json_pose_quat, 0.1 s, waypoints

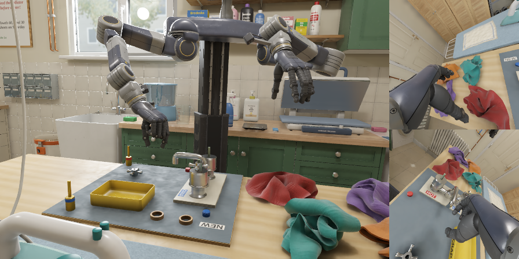R 380 -373 147, 0 0 -100, 58 82 0, 22, tips 15 21 125, 15 73 126, 6 44 74, -10 40 66, -21 39 59. L 546 -17 310, 0 0 -100, -100 0 0, 96, tips 15 12 123, 21 -106 124, 4 -106 125, -13 -107 122, -28 -104 102. Base. Camera 1223 -492 352, -94 28 -18, 28 96 3
{"right": {"position": [0.380, -0.373, 0.147], "rotation": [0.001, 0.303, 0.953, -0.002], "gripper": 0.022, "thumb": [0.015, 0.021, 0.125], "index": [0.015, 0.073, 0.126], "middle": [0.006, 0.044, 0.074], "ring": [-0.010, 0.040, 0.066], "little": [-0.021, 0.039, 0.059]}, "left": {"position": [0.546, -0.017, 0.310], "rotation": [0.000, -0.707, 0.707, 0.002], "gripper": 0.096, "thumb": [0.015, 0.012, 0.123], "index": [0.021, -0.106, 0.124], "middle": [0.004, -0.106, 0.125], "ring": [-0.013, -0.107, 0.122], "little": [-0.028, -0.104, 0.102]}, "base": [0.000, 0.000, 0.000]}

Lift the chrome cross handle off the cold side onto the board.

{"right": {"position": [0.417, -0.346, 0.156], "rotation": [0.000, 0.196, 0.981, -0.002], "gripper": 0.021, "thumb": [0.016, 0.021, 0.125], "index": [0.015, 0.072, 0.126], "middle": [0.006, 0.043, 0.074], "little": [-0.022, 0.039, 0.059]}, "left": {"position": [0.545, -0.016, 0.310], "rotation": [0.000, -0.707, 0.707, 0.001]}}
